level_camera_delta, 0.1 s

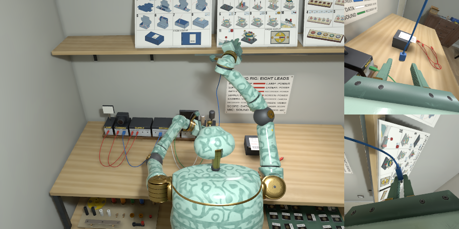R 292 528 1363, 41 -18 89, -46 -89 3, 11. L 184 1111 1401, 89 46 0, 3 -5 -100, 50. Base. Camera 1262, -3 57 82, 100 4 0

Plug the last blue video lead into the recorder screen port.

R500500500500500500489 L525503500496499506500 B500500500
